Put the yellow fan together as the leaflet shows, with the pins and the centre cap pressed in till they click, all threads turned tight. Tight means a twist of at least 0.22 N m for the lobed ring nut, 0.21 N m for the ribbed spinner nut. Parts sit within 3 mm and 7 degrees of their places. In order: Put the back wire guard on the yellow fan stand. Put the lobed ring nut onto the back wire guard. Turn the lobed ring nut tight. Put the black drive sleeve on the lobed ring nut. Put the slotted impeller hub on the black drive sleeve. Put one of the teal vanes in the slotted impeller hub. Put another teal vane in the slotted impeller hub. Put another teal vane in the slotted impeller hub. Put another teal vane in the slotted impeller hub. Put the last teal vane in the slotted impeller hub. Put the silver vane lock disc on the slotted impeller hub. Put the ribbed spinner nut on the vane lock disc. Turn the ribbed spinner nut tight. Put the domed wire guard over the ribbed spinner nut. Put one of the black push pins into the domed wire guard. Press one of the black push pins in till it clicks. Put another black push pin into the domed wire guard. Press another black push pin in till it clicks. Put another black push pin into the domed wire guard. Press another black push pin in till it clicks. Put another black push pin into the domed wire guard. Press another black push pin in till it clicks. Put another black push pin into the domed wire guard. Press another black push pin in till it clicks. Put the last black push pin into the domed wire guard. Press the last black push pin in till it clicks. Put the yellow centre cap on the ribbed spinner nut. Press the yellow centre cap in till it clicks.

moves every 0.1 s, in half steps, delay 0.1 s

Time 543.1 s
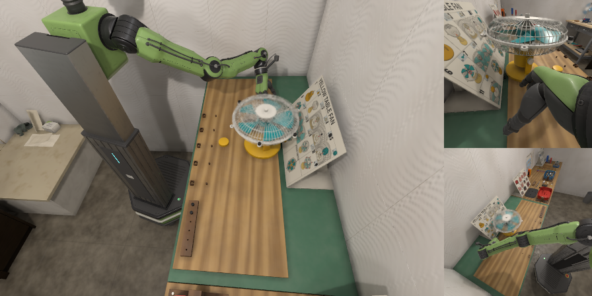C552 R549701478547586481457504410066t515492624i515602625m506544574r490540566e477647472

R503536463499506496500
R504534461497504497500
R504534458500504497500
R504534458500504497500
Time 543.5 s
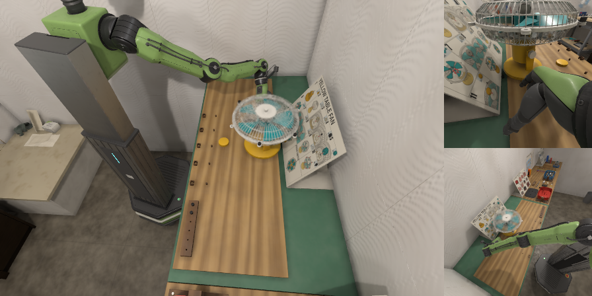C552 R550710470549584478453505412066t515492624i515602625m506544574r490540566e476648472

R505528465500502497500
R503520472
R502510483
hold
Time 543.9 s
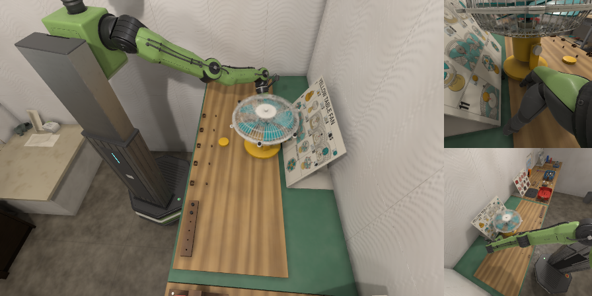C552 R551716463550583478452506413066t515492624i515602625m506544574r490540566e476648472

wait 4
R500500500502500499500
hold
hold
R498498501500500500500
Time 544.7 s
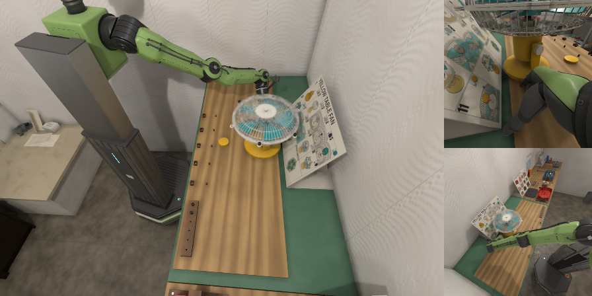C552 R551717461551583478451506413066t515492624i515602625m506544574r490540566e476648472

hold
R499500498
R499500493500504500500
R499500486500506500500
